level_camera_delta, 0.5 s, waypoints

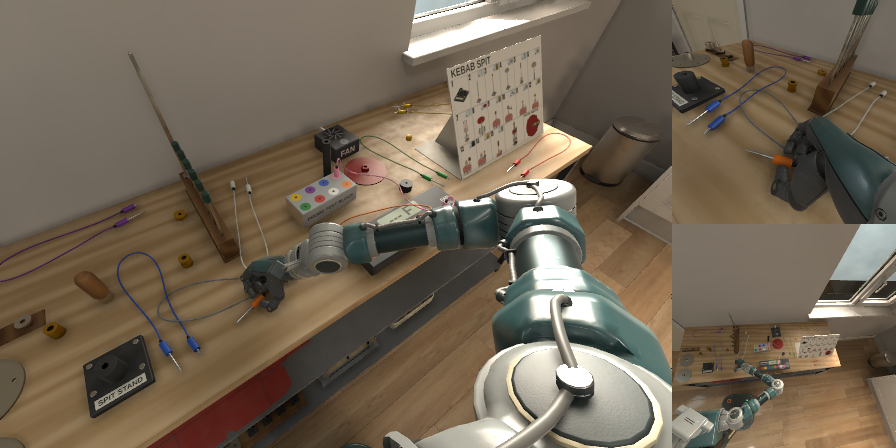R -165 597 298, -31 86 -40, -78 1 63, 8, tips 18 30 106, 18 64 107, 6 44 74, -10 41 66, -22 39 60. Base. Camera 595, 0 76 65, 100 0 0

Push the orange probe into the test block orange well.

R500499499500500500501t500500500i500501501m500500500r500500500l500500500 B500500500
